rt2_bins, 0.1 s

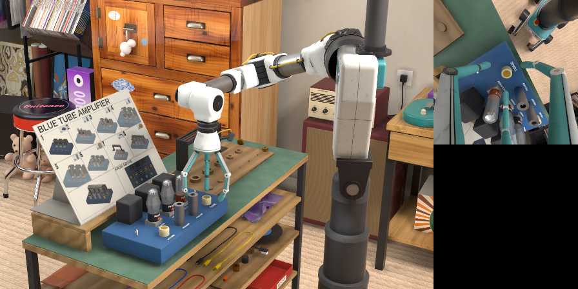R 413 -128 87, 1 2 -100, -12 99 1, 87, tips 0 -47 199, 40 23 200, -48 28 200. Base. Camera 149 1747 992, 12 -92 -37, -99 -13 1

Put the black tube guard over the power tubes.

0 130 126 131 128 126 130 128 128 128 128 128 128 128 128 128 128 128 128 128
